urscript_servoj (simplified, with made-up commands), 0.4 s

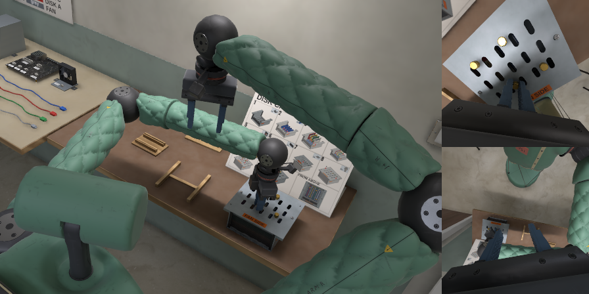R joints 150 31 -96 112 -34 95 -128, 430 -4 482, 0 0 -100, -47 88 0, 54. L joints 98 21 -87 106 98 -93 -142, 667 -94 95, 0 0 -100, -74 -68 0, 13. Torso joints 505. Base. Camera -243 -410 1034, 70 37 -61, 55 -82 13
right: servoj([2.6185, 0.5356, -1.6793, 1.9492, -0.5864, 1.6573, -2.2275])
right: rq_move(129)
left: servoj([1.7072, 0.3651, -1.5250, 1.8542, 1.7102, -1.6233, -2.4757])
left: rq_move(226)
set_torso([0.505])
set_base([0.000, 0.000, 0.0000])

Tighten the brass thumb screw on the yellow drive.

left: servoj([1.7063, 0.3643, -1.5249, 1.8539, 1.7106, -1.6252, -2.4794])
left: rq_move(198)
set_base([0.000, 0.000, -0.0001])
